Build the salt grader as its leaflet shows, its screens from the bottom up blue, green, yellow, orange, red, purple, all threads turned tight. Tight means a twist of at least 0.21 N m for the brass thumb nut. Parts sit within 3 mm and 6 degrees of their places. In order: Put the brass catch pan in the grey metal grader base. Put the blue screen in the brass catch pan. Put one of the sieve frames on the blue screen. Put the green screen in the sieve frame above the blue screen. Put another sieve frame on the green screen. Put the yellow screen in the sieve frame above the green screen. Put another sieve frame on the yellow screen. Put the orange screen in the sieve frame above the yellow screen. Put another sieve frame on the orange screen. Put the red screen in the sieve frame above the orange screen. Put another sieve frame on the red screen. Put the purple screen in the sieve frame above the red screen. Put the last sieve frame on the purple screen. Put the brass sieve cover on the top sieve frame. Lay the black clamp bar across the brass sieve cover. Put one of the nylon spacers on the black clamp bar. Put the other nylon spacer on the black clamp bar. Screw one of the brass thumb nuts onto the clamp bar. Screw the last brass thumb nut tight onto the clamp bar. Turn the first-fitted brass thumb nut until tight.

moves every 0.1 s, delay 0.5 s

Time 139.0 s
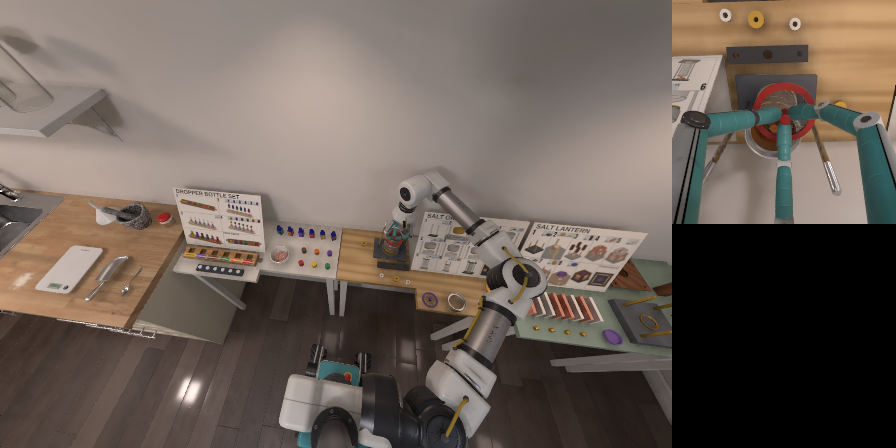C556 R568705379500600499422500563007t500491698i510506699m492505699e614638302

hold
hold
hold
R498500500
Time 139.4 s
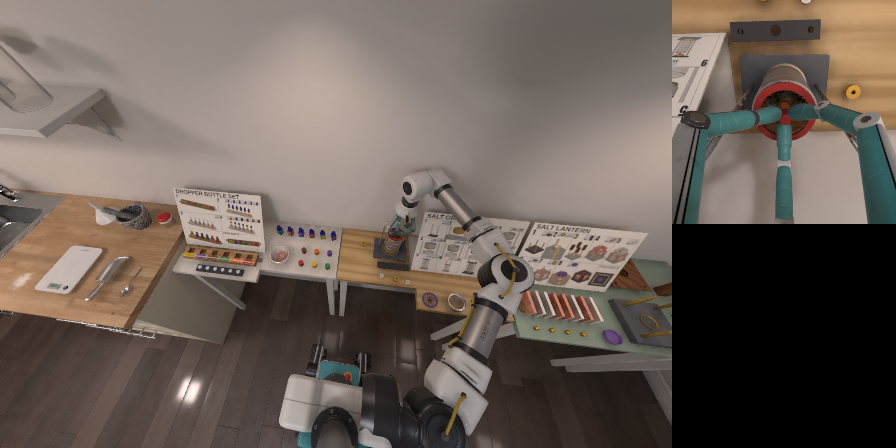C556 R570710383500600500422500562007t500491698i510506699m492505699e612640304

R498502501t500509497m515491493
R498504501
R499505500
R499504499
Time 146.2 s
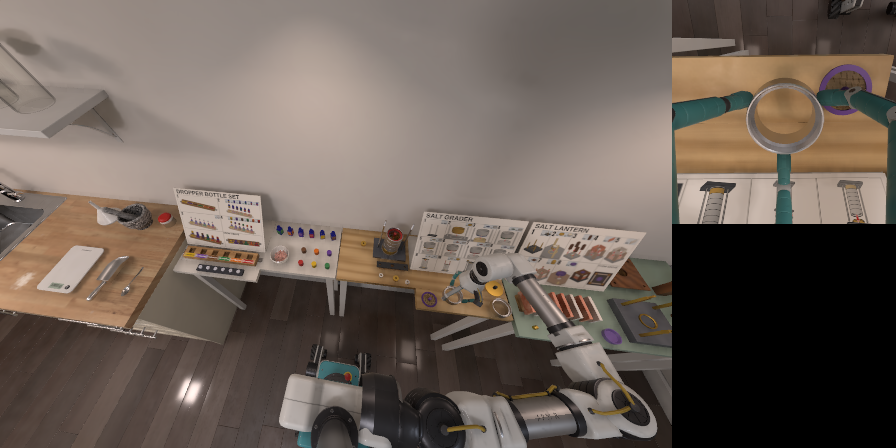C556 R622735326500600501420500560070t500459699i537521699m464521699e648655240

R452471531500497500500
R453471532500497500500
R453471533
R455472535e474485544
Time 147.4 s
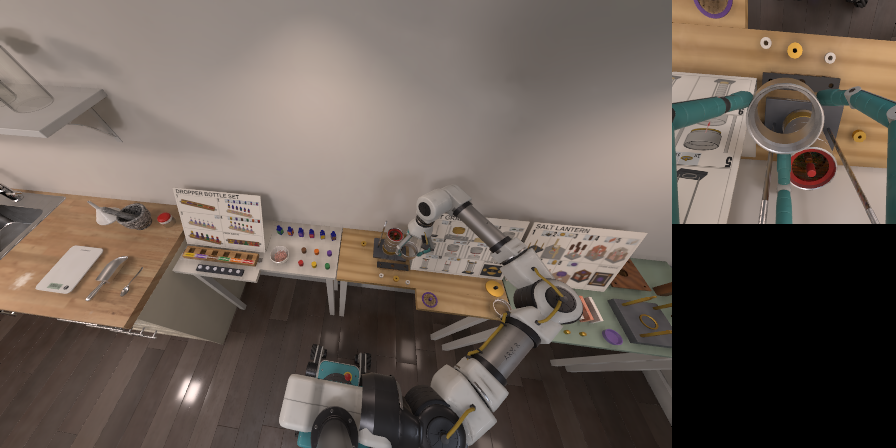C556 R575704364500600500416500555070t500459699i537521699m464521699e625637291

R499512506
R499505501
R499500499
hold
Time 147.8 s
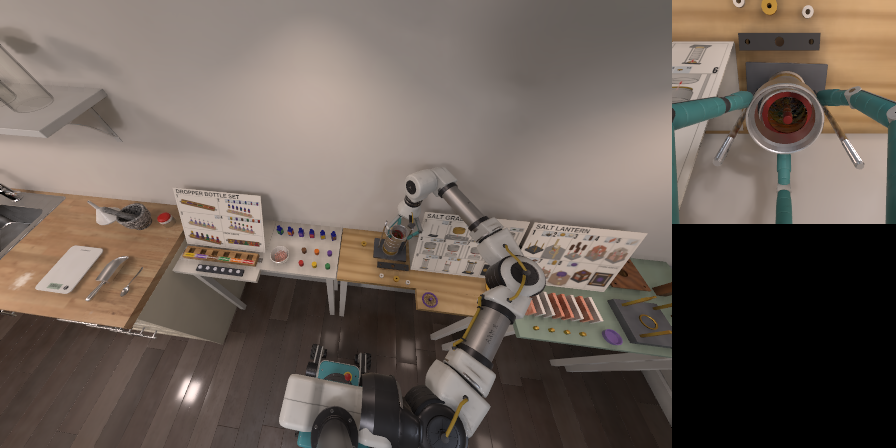C556 R570704381500600499421500562070t500459699i537521699m464521699e613637303

hold
R499499499
R499501499
R500503499
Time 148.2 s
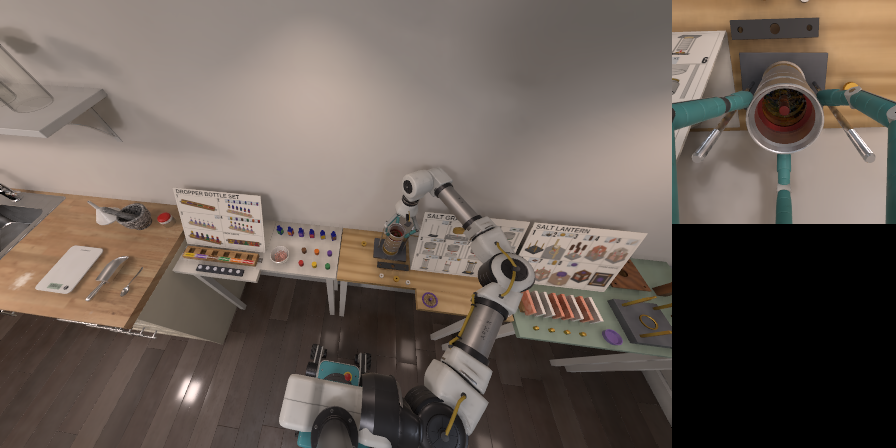C556 R570708383500600500422500562070t500459699i537521699m464521699e612639304

R500505499
R499504499
R498504499
R498503499
hold
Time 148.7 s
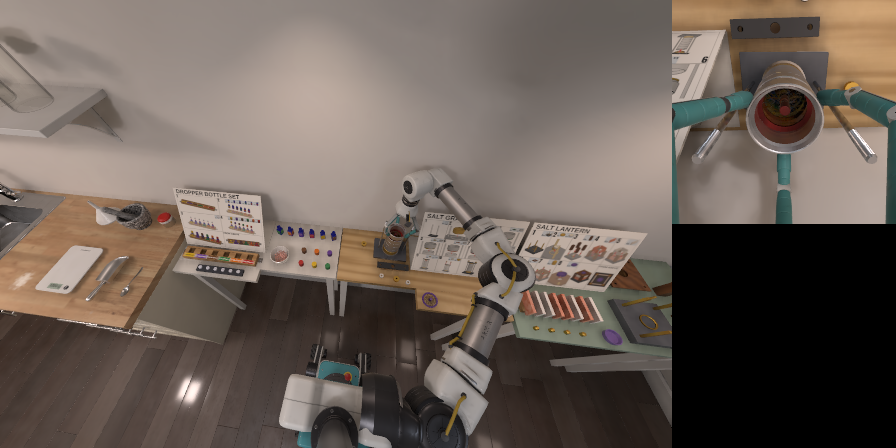C556 R570709383500600500422500562070t500459699i537521699m464521699e612639304

hold
Rt500508499i489493498m511494498
Rt500503500i496498500m504498500
Rt500499500i501500500m499500500
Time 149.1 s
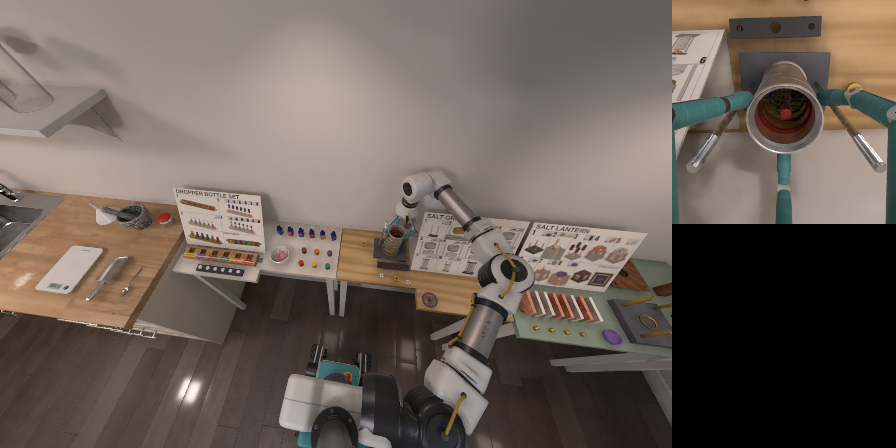C556 R570711383500600500422500562070t500459699i537521699m464521699e612640304

Rt500499500i501501500m499501500
Rt500498500i501501500m499501500
Rt500498500i502501500m498501500
Rt500497500i502501500m497501500
Rm497501500
Rt500498500
hold
R499497499
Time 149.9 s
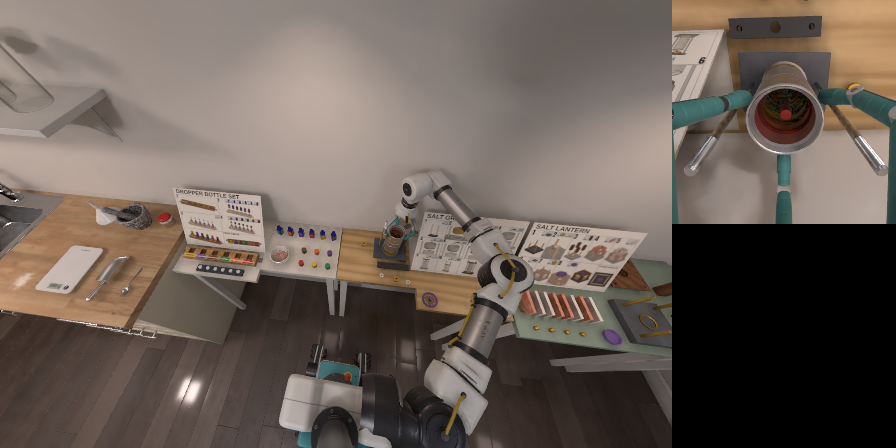C556 R570711383500600500422500562077t500456699i540523699m462522699e612640304

R499488499
R499479497t500503500i498499500m503499500
R500475489500499500500t500508500i493496500m508496500
R502477478500498499500t500512500i490494500m511494500
R506483463500496500500t500512500i490494500m510494500
R510490450500494500500t500511500i490494500m510494500
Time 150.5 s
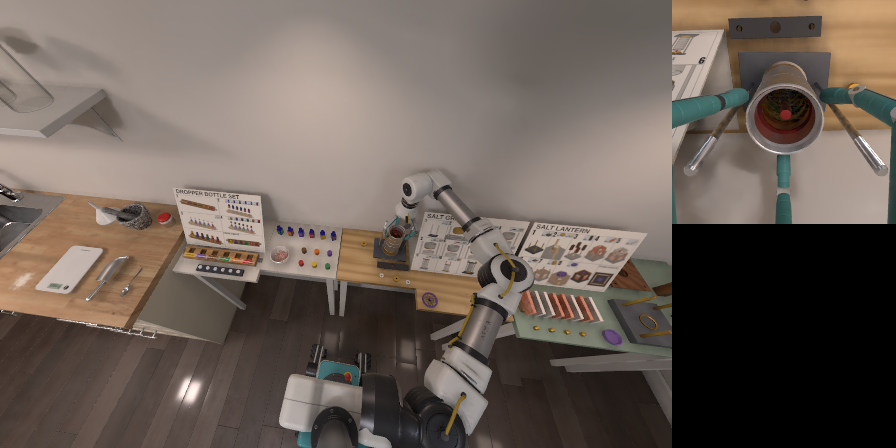C556 R570710383500600500422500562080t500453699i540523699m460523699e612640304

R515500443500494500500t500511500i490494500m510494500
R519509443499496500500t500510500i490494500m510495500
R523517447t500503500i496498499m504498499e535509456
R527524452t500507498i491495497m510494497
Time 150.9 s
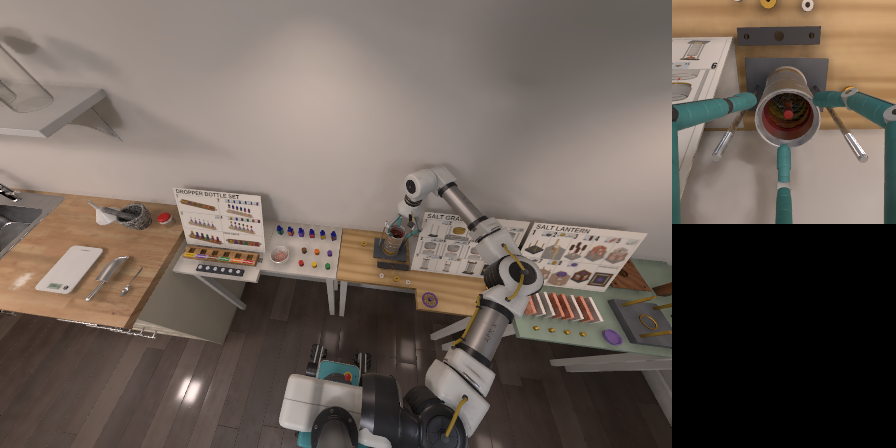C556 R572702376500600501420500560056t500466699i531518699m470517700e617636299

R529527455499501500500t500499500i500500501m500499500
R530530457499502500500t500503500i496498500m504498500
R531531459499503500500t500499502i501501502m497502502
R532532460499504500500t500502500i496498499m503498500
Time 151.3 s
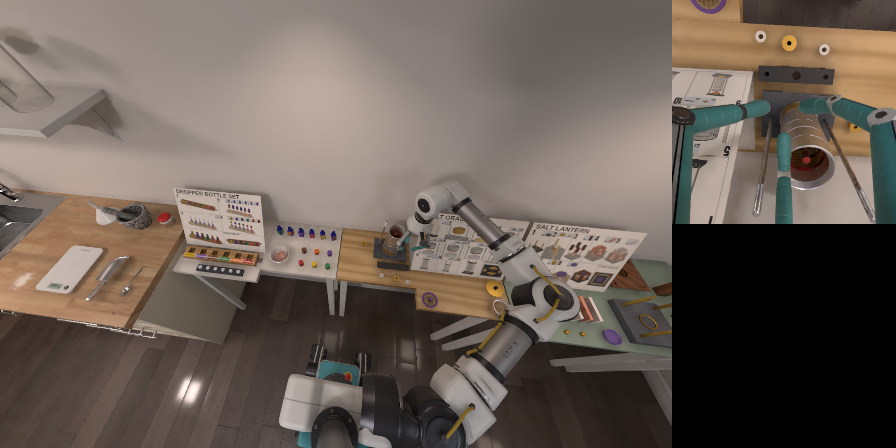C556 R579705357500600501417500556031t500478699i519511699m482511699e631638284

R531534461500504500500t500499501i502501501m498501501
R531535461500503500500
R529536464500503500500t500499500
R525536468
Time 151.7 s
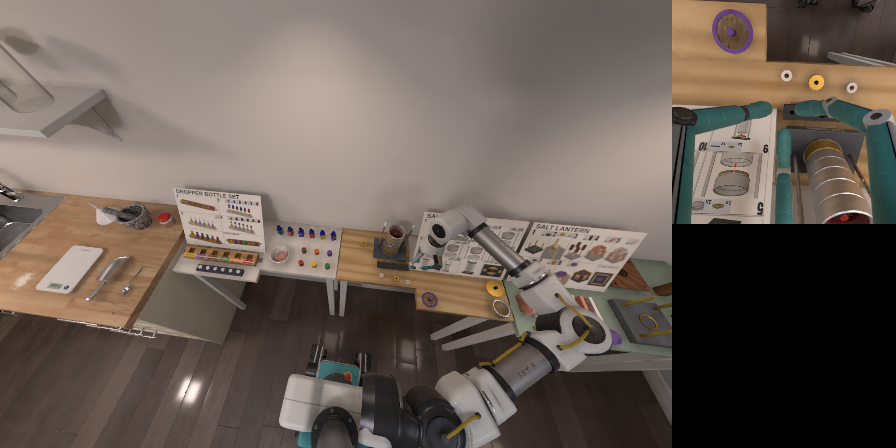C556 R590716341500600501418500558024t500481699i516509699m485509699e641644268

R516534478499502500500
R508529489
R502518496
hold
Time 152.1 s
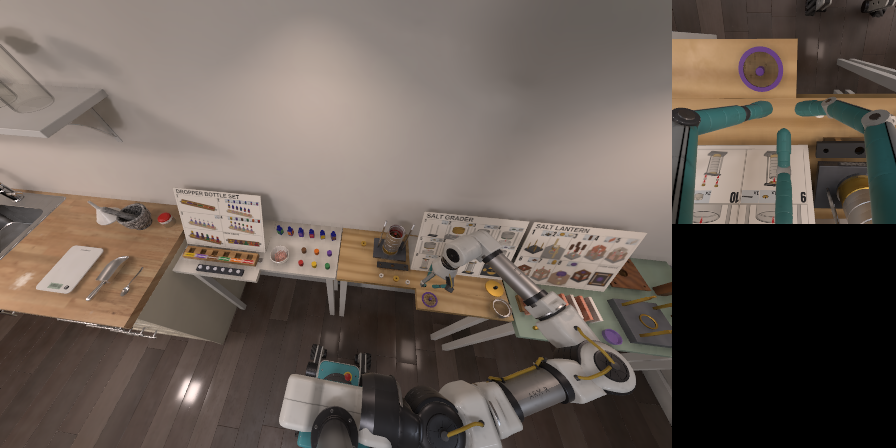C556 R602729328500600501421499561027t500480700i517510700m484509700e647651251

hold
hold
hold
hold
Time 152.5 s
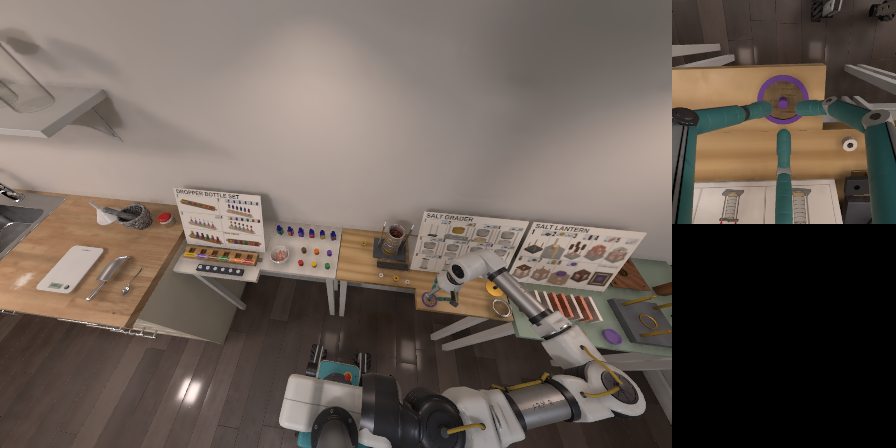C556 R606740322500600500422500563027t500480699i517510700m483509700e647655245

hold
R499506499
R499513500
R499518500
R499519500t500502500i497498500m503498500
R499516499t500508500i495497500m505497500
R499512499t500510500i495497500m505497500
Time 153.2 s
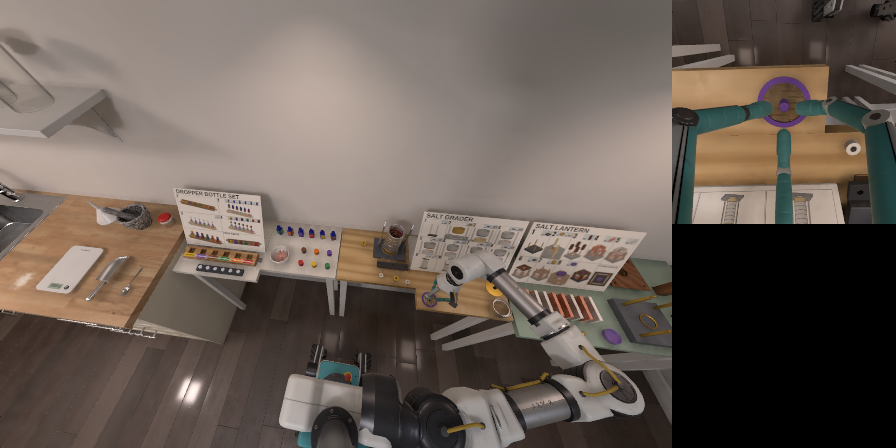C556 R606741322500600500422500563027t500480699i517510700m483509700e648655245

R499506499t500505500i495497500m505497500
Ri498499499m502499499
Rt500504498i493496497m507496497
Rt500510497i487493495m512493495
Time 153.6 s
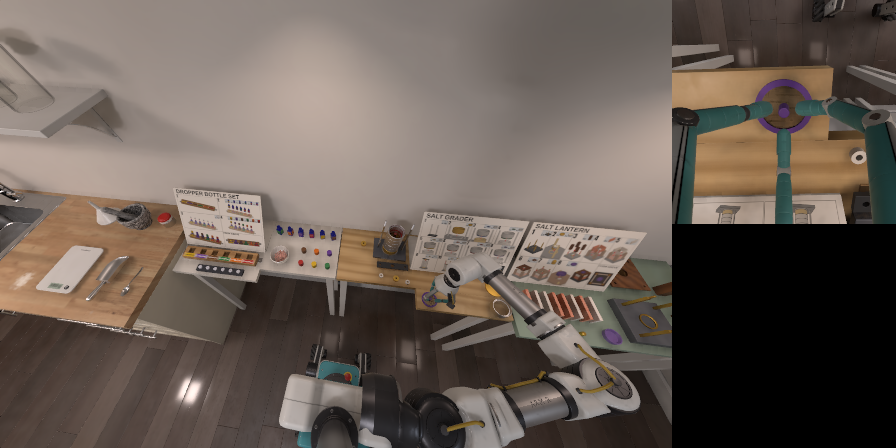C556 R606748322500600500422500563020t500483699i515508700m486508700e647656246

Rt500512496i484491494m516491494
R498496499
R497486501m515492494e501494498
R494473505
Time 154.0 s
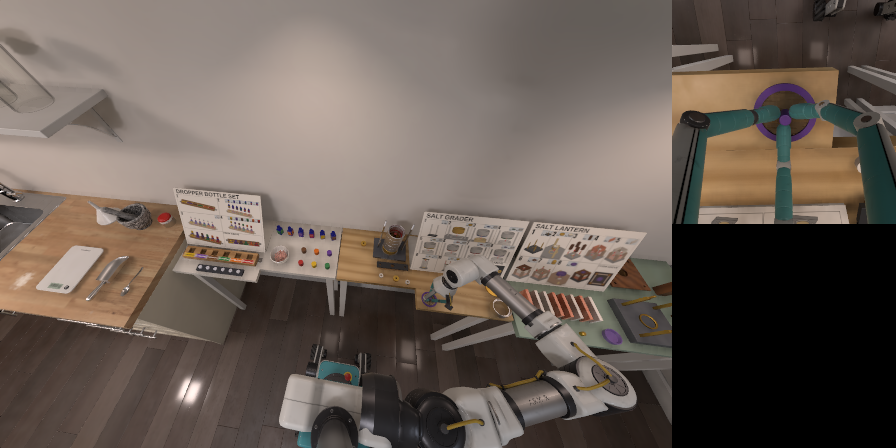C556 R606750322500600500422500563011t500489699i511506699m490506699e647657246

R487462515
R480457524
R475456531
R473456534
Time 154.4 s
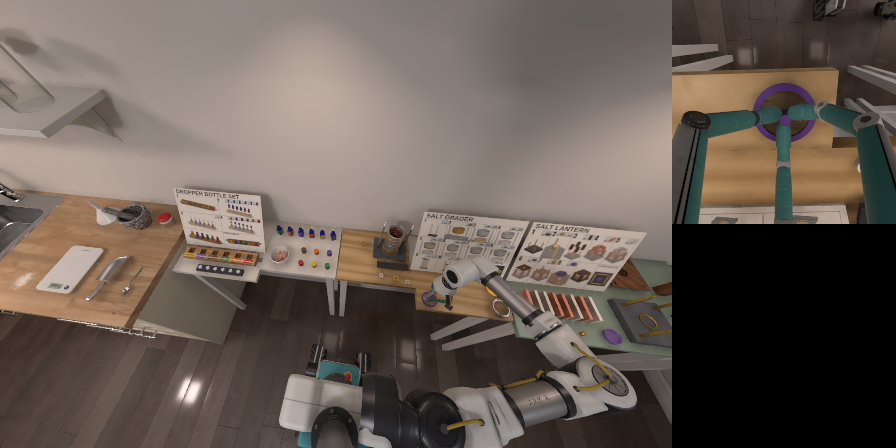C556 R606750322500600500422500563007t500491699i510505699m491504699e647656246

R472458535
R472458536e484482540
R471460537501499499500e482479539
R471460537e480479538
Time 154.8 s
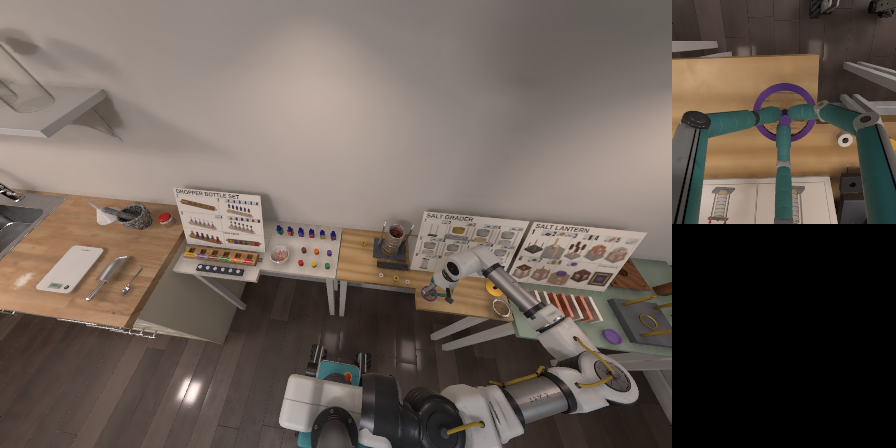C556 R602736329500600500422500563007t500491699i510505699m491504699e645652254

R471461537e478484538
R471461538e475483538
R471464540
R471467542
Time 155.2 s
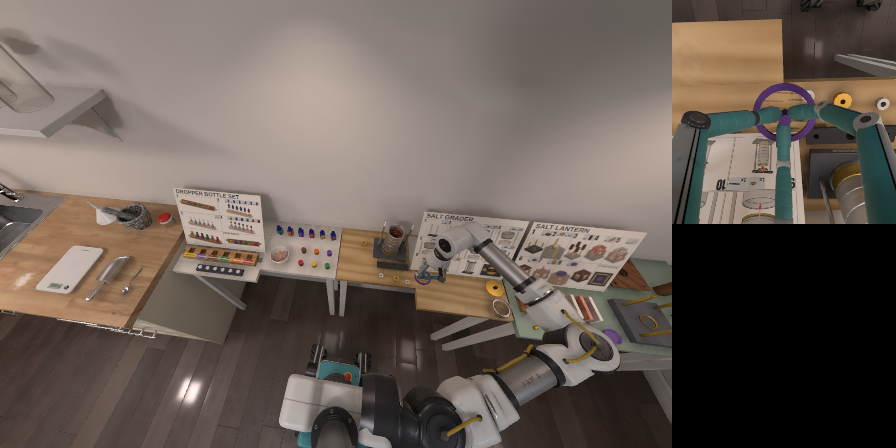C556 R592722342500600500422500563007t500491699i510505699m491504699e640645270

R472475546
R474483549
R479493547
R485501541501501500500
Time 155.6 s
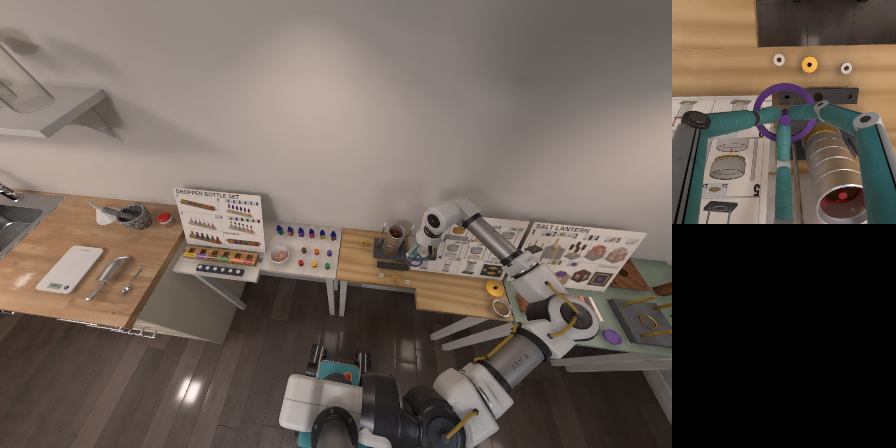C556 R582708356501600500421500562007t500491699i510505699m491504699e630638284

R492510528
R496514515m516493494
R499511505
R499505501
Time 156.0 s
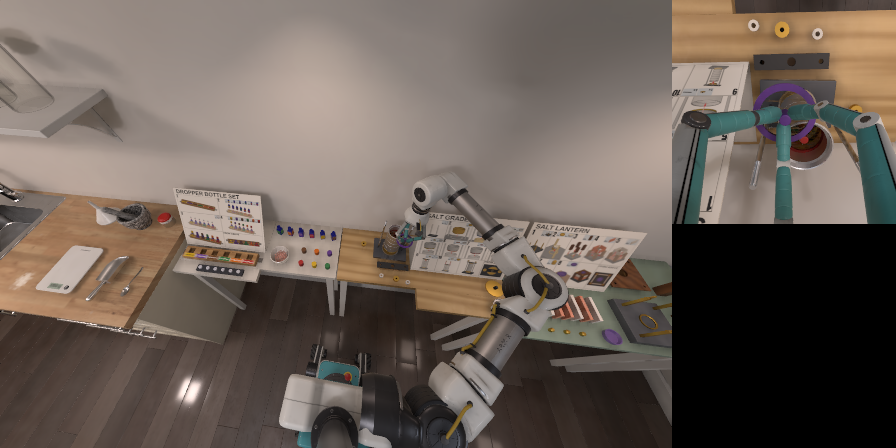C556 R572699373500600500421500562007t500491699i510505699m491504699e617635299

hold
hold
hold
R499499499
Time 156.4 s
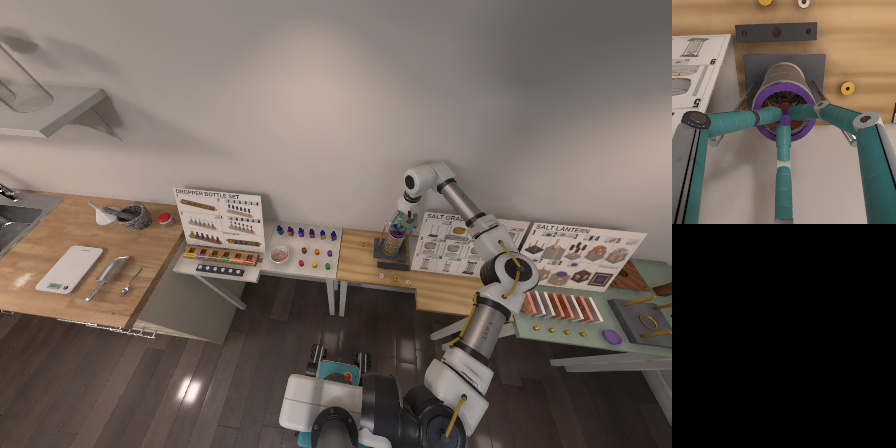C556 R570703383500600500422500563007t500491699i510505699m492505699e612637304

R500501498
R500503498t500510497i484491494m515493494
R500504498
R499505499
R498505499
R498505499
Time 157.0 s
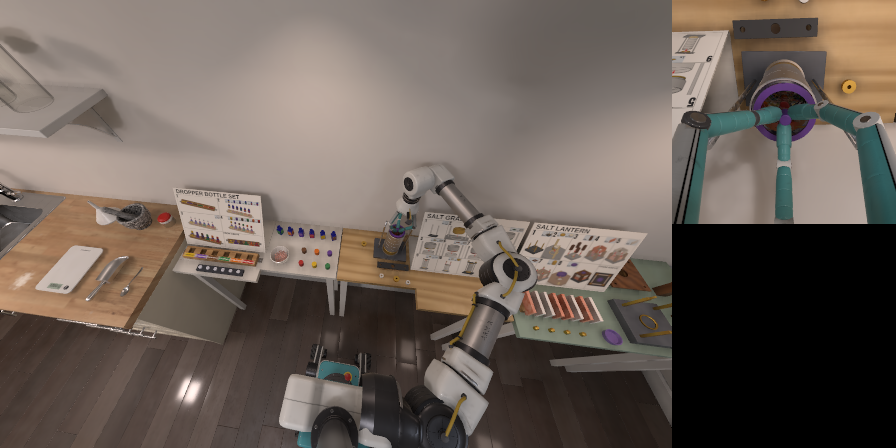C556 R570704383500600501422500563007t500491699i510505699m492505699e612637304

R499504499
R499503499
Ri483492493
hold
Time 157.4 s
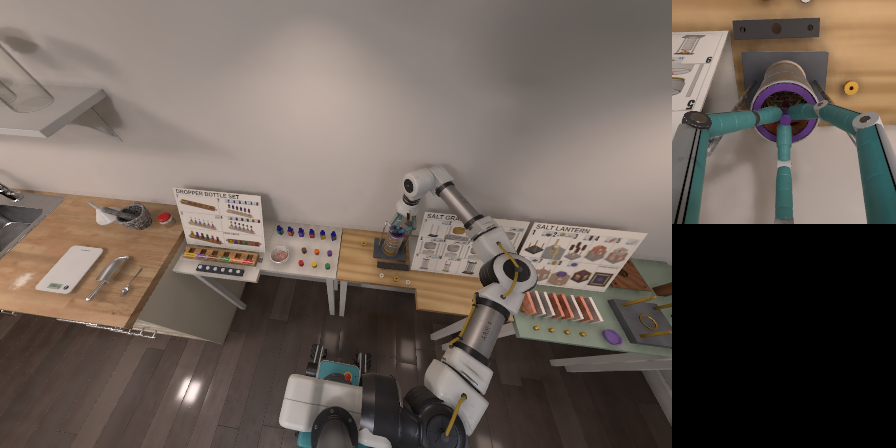C556 R570706383500600501422500563007t500491699i510505699m492505699e612638304

hold
Rt500505498i492496497m508496497
Rt500499500i500499500m501500500
Ri501500500m499500500
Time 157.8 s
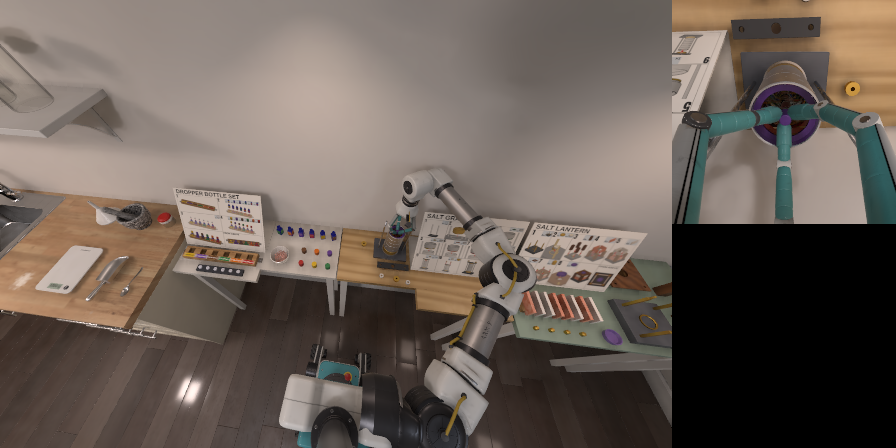C556 R570708383500600501422500563007t500491699i510505699m492505699e612639304

Rt500499500i501501500m499501500
Rt500498500i502501500m499501500
Rt500497500i502501500m498501500
Rt500498500i502501500
Ri502502500
R499494498t500495500i506504500m496503500
R499485497500499500500t500489500i512507500m491506500
R500479488500497500500t500485500i513508500m487508500
R503478472500494500500t500483500i513507500m485508500
R509483456500492500500t500483500i513507500m485509500
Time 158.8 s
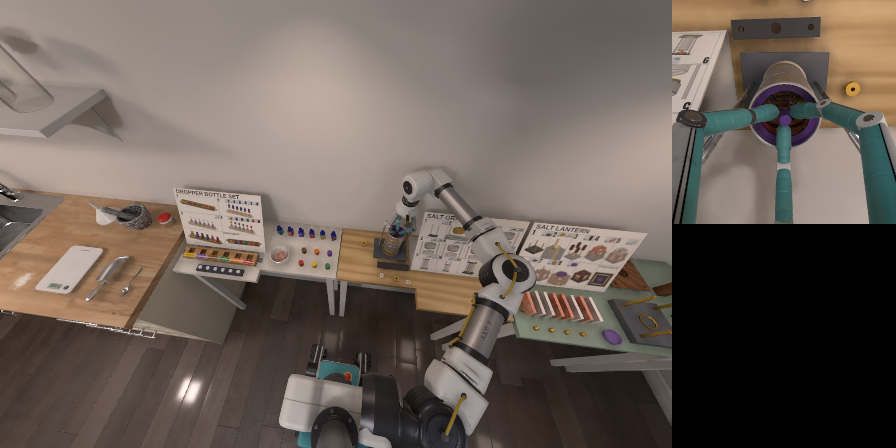C556 R570708383500600501422500563015t500487699i513507699m488507699e612639304

R516490445500491500500t500483500i514508500m485509500
R525498442499492500500t500486500i512507500m487507500
R533504444499495500500e539506452
R540509450499499500500e537509449
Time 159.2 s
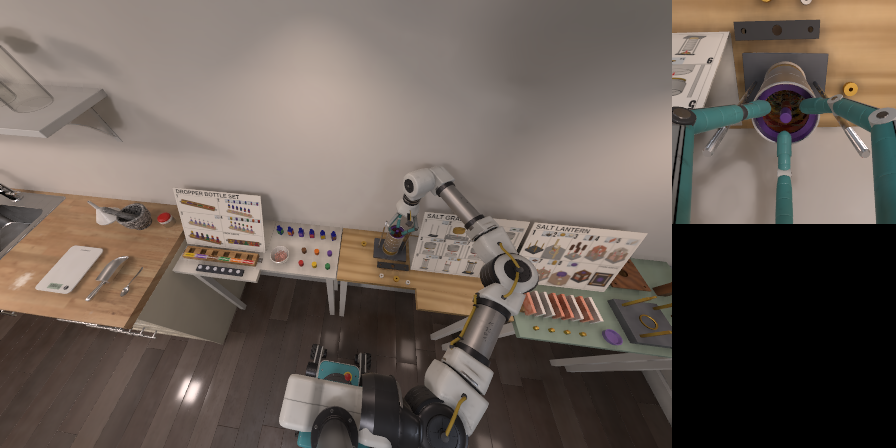C556 R571703380500600501421500561044t500472699i526515699m477514699e615636301

R546513457499503500500m499501500e533513450
R551514464499506500500e529516451
R554516468499507500500e525517452
R556516471499508500500e521515453
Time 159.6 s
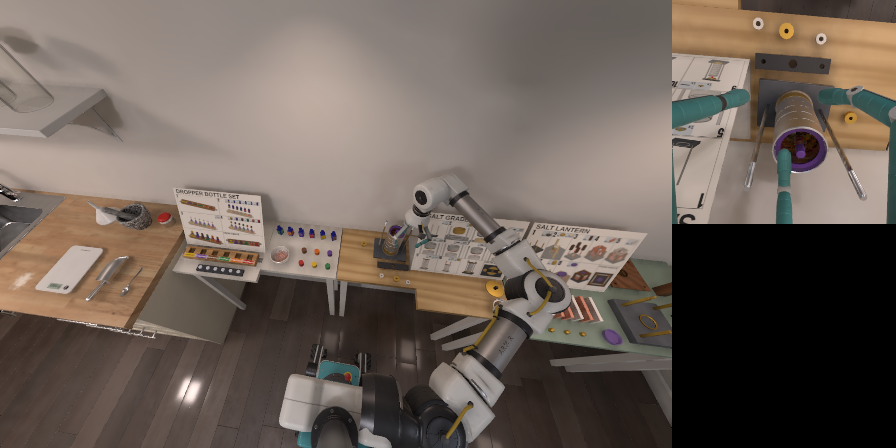C556 R580701359500600501414500552086t500450699i543525699m457524699e630637285

R556517472499509500500
R556516473499510500500
R556517474499510500500
R557517474500510499500
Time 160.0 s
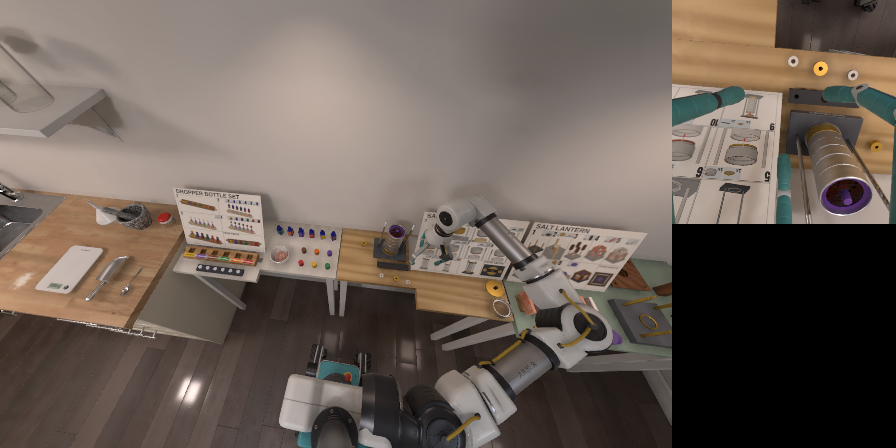C556 R598706345500600501417499556088t500449699i544525699m457525699e640642267

R557517475500511499500
R558517475500511499500
R557518475500511500500
R557518475500510499500
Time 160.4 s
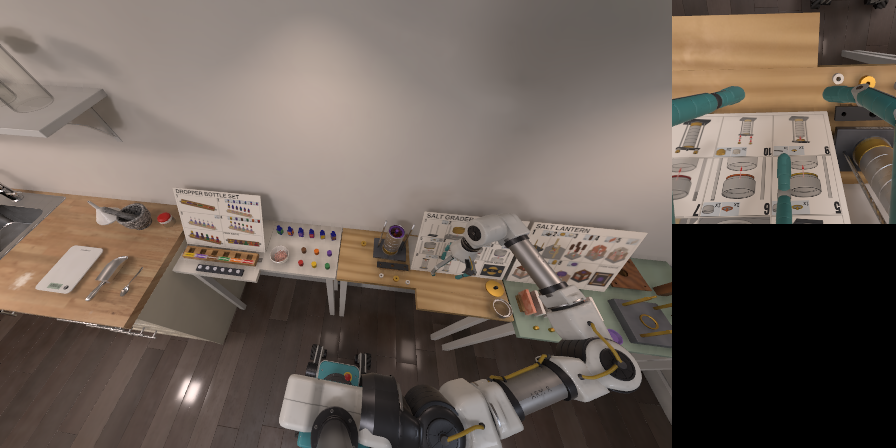C556 R619713336499600500425499566088t500449699i544525699m457525699e646647251

R557519475500510499500
R557519476500510499500
R557520476500511499500
R554521477500510499500
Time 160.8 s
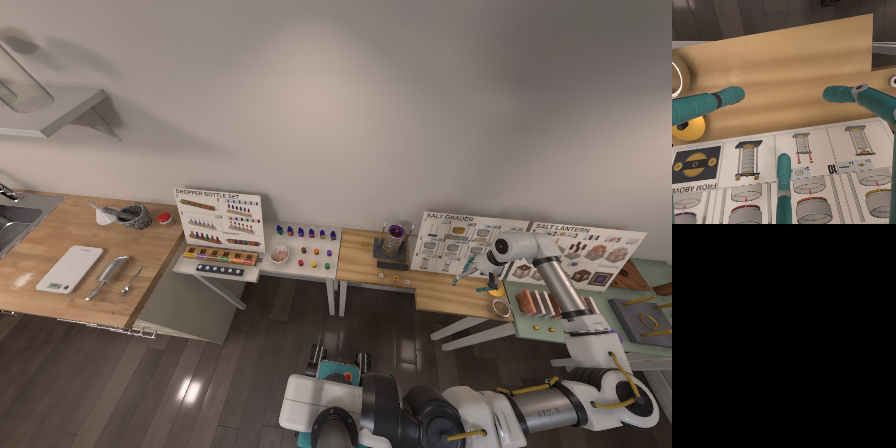C556 R638719328500600500433499574088t500449699i544525699m457525699e648652238

R550524478500509499500
R539525482500507499500
R525525488500505499500
R511519494
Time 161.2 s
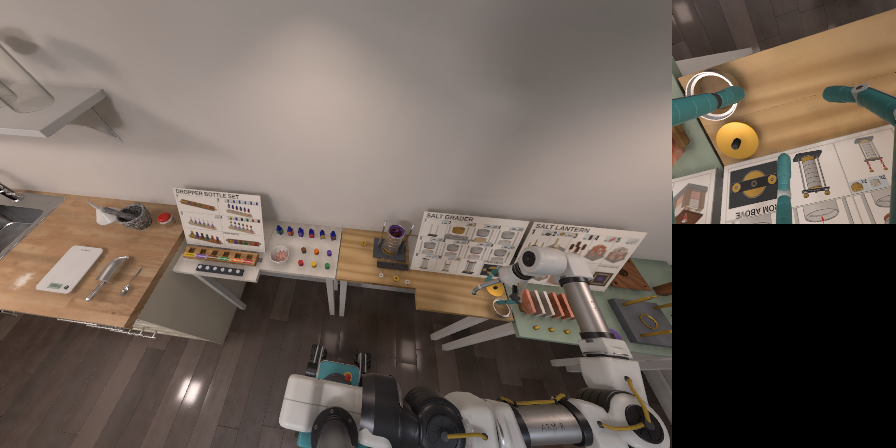C556 R662727319500600500445500583088t500449699i544525699m457525699e648655230

hold
R499502499
hold
hold
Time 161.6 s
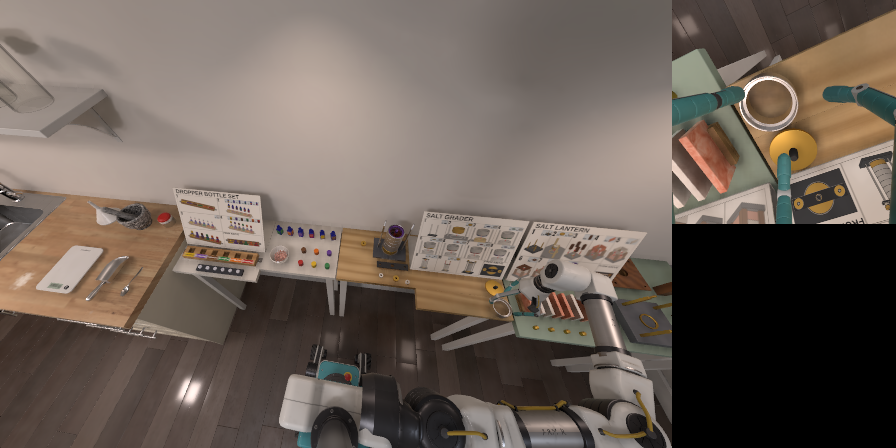C556 R676736313500600500453500588088t500449699i544525699m457525699e648656228

R497508500
R497516500t500503500i498499500m502498500
R497520500t500505500i496497500m504497500
R498516500t500505500
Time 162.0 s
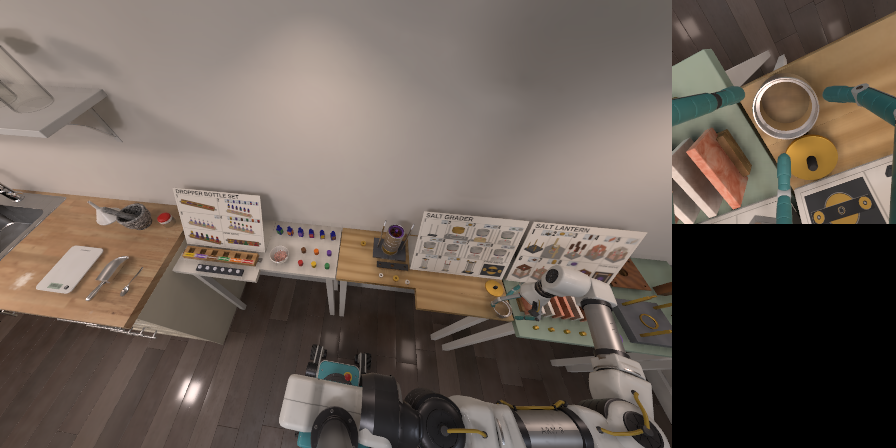C556 R678740312500600500454500589088t500449699i544525699m457525699e648657228

R498509499t500505500i496498500m504498500
Rt500505500i496498500m504498500
Rt500501500i498499500m502499500
Rt500505499i493496499m507496499
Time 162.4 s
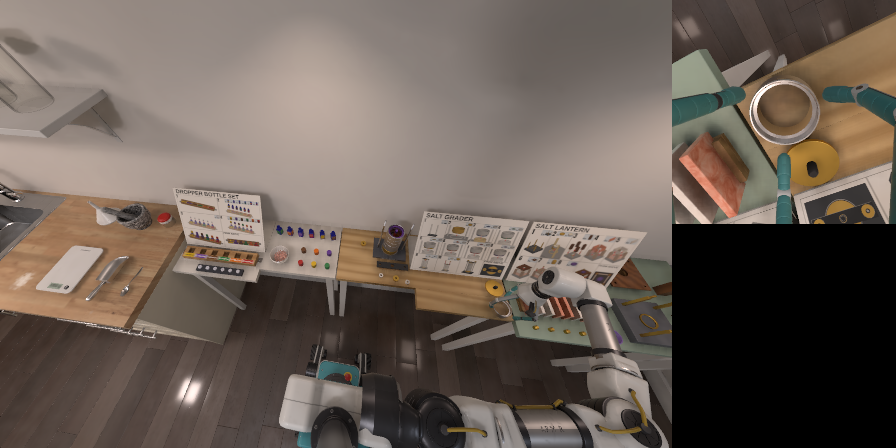C556 R678745312500600500454500589083t500452699i542524699m459524699e648657228

Rt500510499i487493498m513492498
R498496500t500513498i484491497m517491497
R495487501m516491497
R489477503500499500500
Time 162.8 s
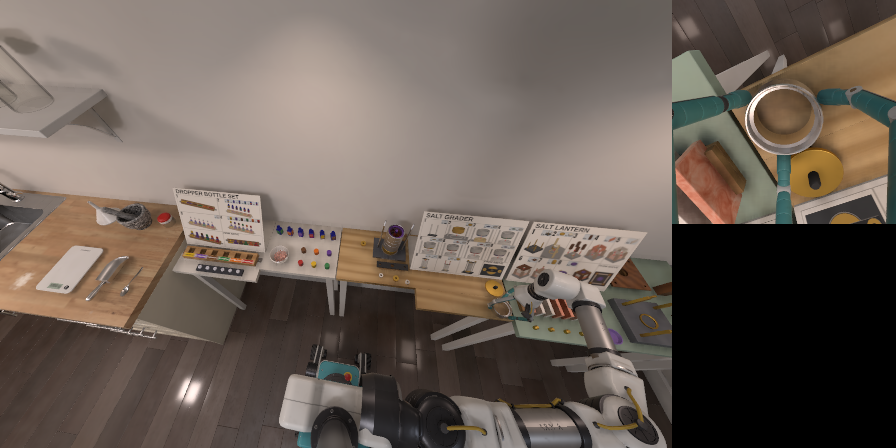C556 R678748312500600500454500589073t500457699i537521699m462521699e648657229

R475469509500496500500m515490497
R460466514500494500500
R449467519500493500500
R445470521500492500500
R443472522500492501500
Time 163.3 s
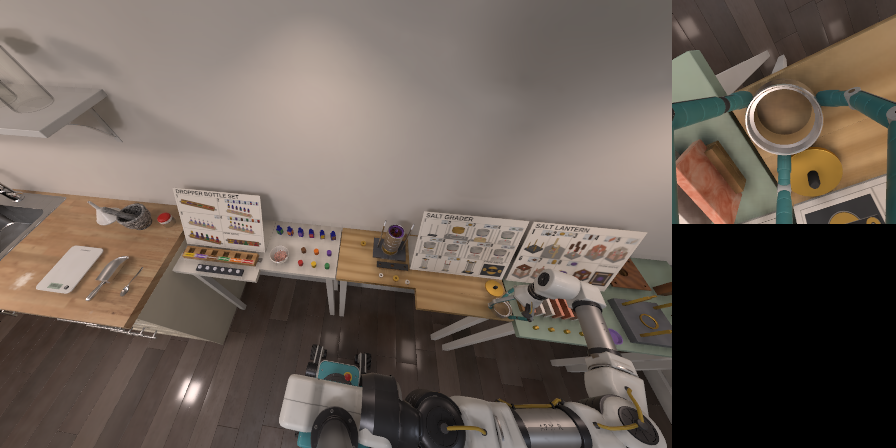C556 R676744313500600500453500589071t500459699i536521699m464521699e648657228

R442473523500491501500
R442474523500491501500
R442474523500491500500
R442475523500492500500
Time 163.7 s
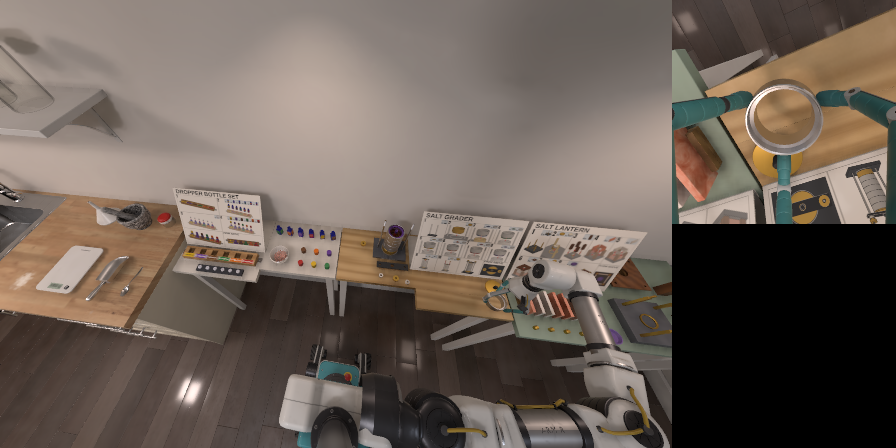C556 R661733319501600500446500584071t500459699i536521699m464521699e648656230

R442475523500492500500
R442475523500492501500
R443475524500492501500
R443475524500492500500i486490497
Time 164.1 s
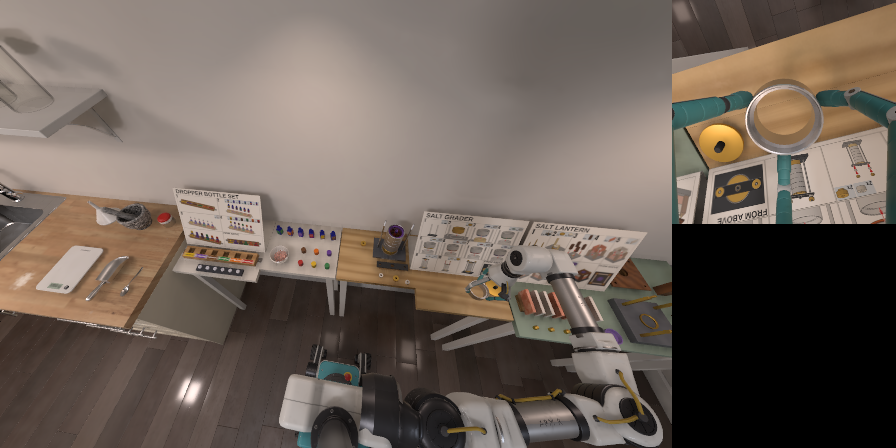C556 R642725327500600500438500579071t500459699i536521699m464521699e648654239

R442476525500492500500
R442476525500491500500
R443477526500492501500
R444476527500493501500
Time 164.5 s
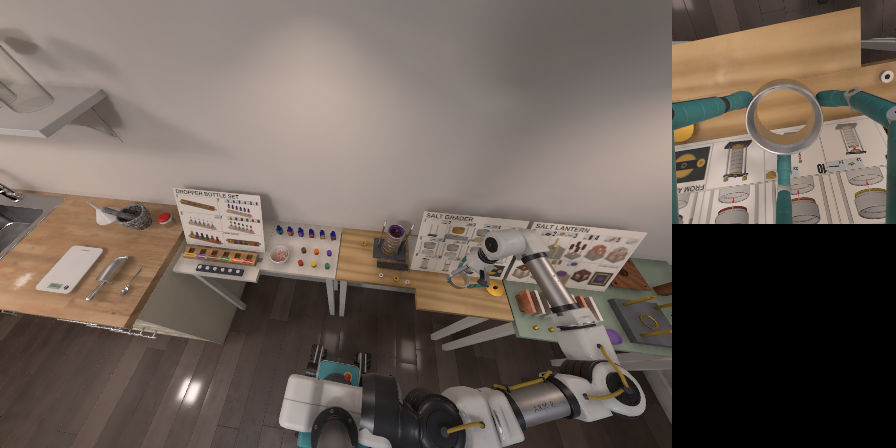C556 R622716335500600500430500572071t500459699i536521699m464521699e646652252

R446477530500493500500e474472543
R448478534500495500500
R452478539501497500500
R458483545
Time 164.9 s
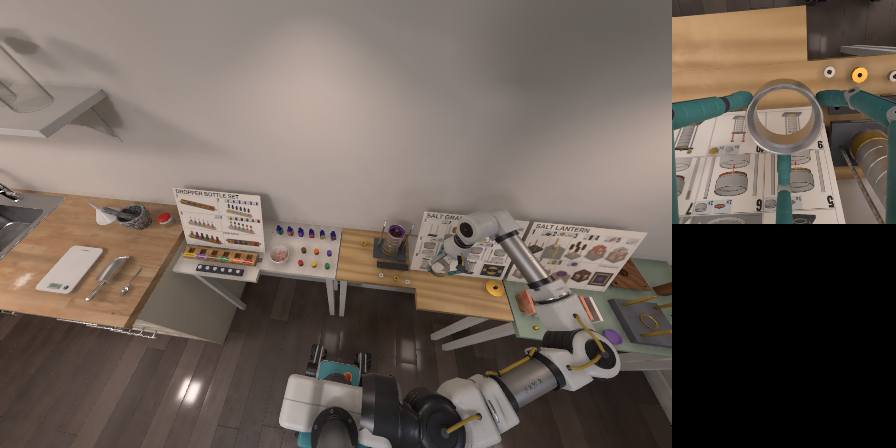C556 R601708344500600500423500564071t500459699i536521699m464521699e640649269

R466487551501501500500
R475494553501504500500
R484501551501505500500
R492510537501504500500
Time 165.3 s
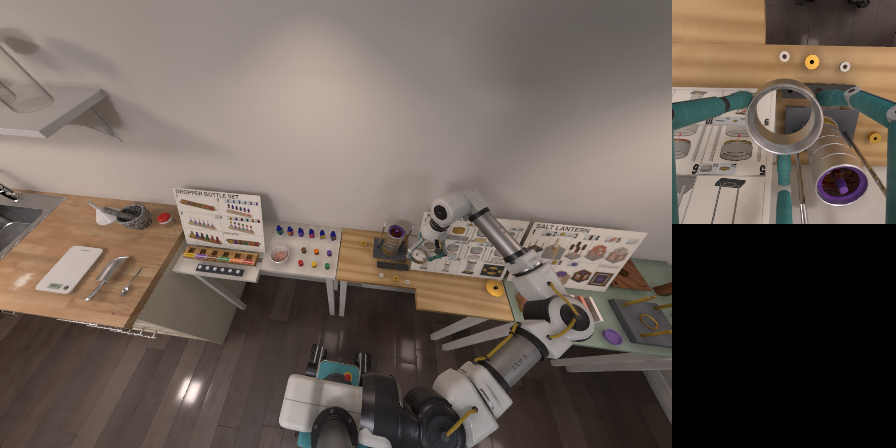C556 R582700356500600500419500558071t500459699i536521699m464521699e629640286

R497515522501503500500
R500512508
hold
hold
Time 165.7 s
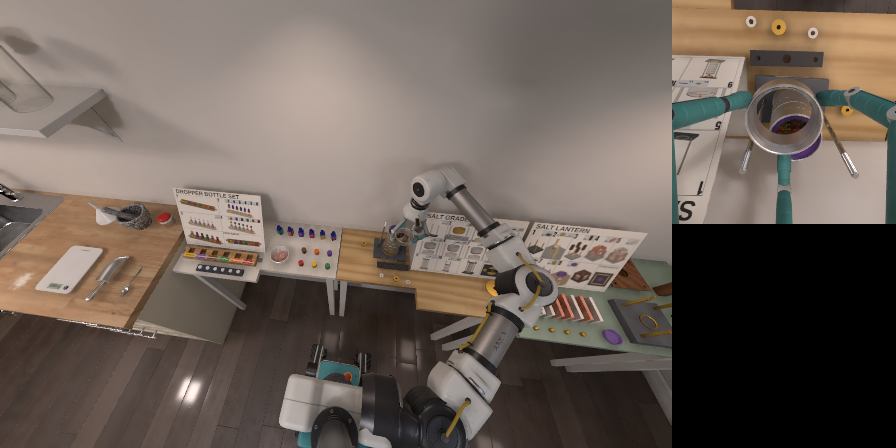C556 R571697375500600499420500560071t500459699i536521699m464521699e615638301

hold
Rm514489497
R498499499
R499501499
